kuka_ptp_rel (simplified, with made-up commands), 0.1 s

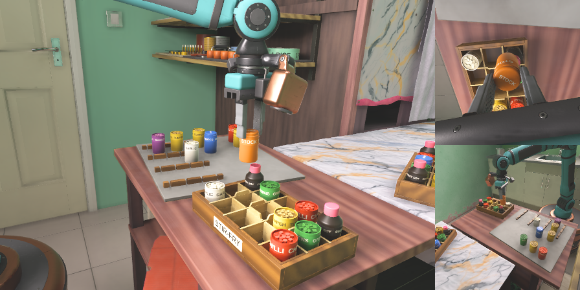R joints 29 13 91 0 75 50, 695 -347 172, 0 0 -100, 98 20 0, 38. Camera 332 -891 347, 44 84 -31, 89 -46 2

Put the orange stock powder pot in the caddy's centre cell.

PTP_REL {A1 1.03, A2 0.45, A3 -0.61, A4 -0.20, A5 0.18, A6 5.71}
GRIP(34.0)
